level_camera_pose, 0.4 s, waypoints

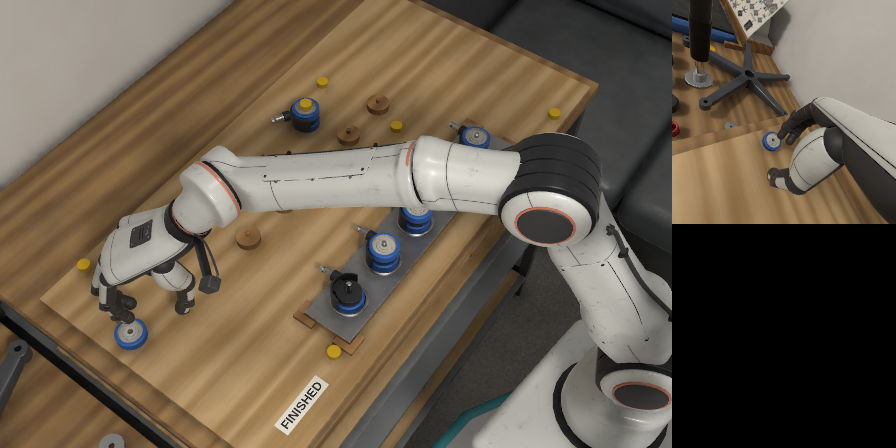R -280 1105 631, 2 100 0, -100 2 -3, 59, tips 21 26 177, 34 107 178, 9 107 178, -14 57 93, -30 55 85. Base. Camera 1190, 0 82 58, 100 1 0
R430776408502600500400502497059t500500500i500500500m500500500r500500500l500500500 B500500500

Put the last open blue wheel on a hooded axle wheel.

R419777404500600500400500497059r500500499l501500499
